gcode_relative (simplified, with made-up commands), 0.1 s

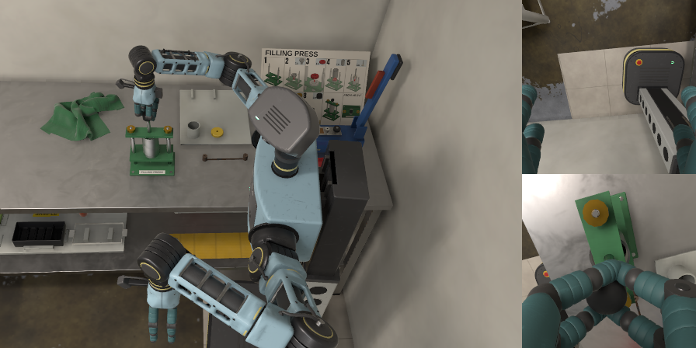R 460 -372 250, 0 0 -100, -15 -99 0, 0, tips 21 3 124, 19 7 129, -19 3 128, -19 -7 128. L 303 342 391, 0 0 -100, -1 -100 0, 112, tips 19 66 131, 19 -66 131, -19 -66 131, -19 66 131. Base. Camera 203 808 1450, -7 -63 -78, -99 -1 10

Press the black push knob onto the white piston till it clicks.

T1 G91 G1 X0.0 Y-0.3 Z-5.3
